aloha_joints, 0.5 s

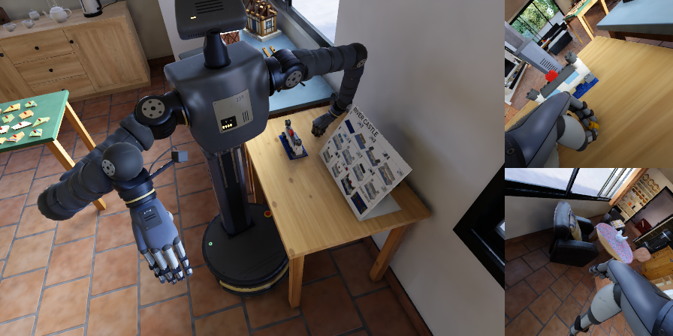R joints 63 68 -30 123 72 -99 42, 470 -317 501, 0 0 -100, 100 0 0, 96, tips 15 -12 123, 21 106 124, 4 106 125, -13 107 122, -28 104 102. L joints -12 83 -95 72 2 45 -28, -82 536 23, 0 0 -100, 36 93 0, 8, tips 16 -32 124, 24 -56 125, 6 -54 125, -10 -40 63, -21 -39 56. Torso joints 785. Base. Camera 840 -278 1075, -63 28 -73, 48 87 -8
[-0.211, 1.445, -1.654, 1.254, 0.042, 0.790, -0.488, 0.08, 0.016, -0.032, 0.124, 0.024, -0.056, 0.125, 0.006, -0.054, 0.125, -0.010, -0.040, 0.063, -0.021, -0.039, 0.056, 1.101, 1.178, -0.532, 2.149, 1.251, -1.724, 0.741, 1.00, 0.015, -0.012, 0.123, 0.021, 0.106, 0.124, 0.004, 0.106, 0.125, -0.013, 0.107, 0.122, -0.028, 0.104, 0.102, 0.785, 0.000, 0.000, 0.000]

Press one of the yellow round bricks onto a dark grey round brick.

[-0.274, 1.680, -1.702, 1.719, -0.023, 0.474, -0.714, 0.00, 0.016, -0.042, 0.121, 0.023, -0.049, 0.123, 0.005, -0.050, 0.122, -0.010, -0.041, 0.058, -0.021, -0.040, 0.052, 1.101, 1.179, -0.532, 2.149, 1.252, -1.724, 0.741, 1.00, 0.015, -0.012, 0.123, 0.021, 0.106, 0.124, 0.004, 0.106, 0.125, -0.013, 0.107, 0.122, -0.028, 0.104, 0.102, 0.785, 0.000, 0.000, 0.000]
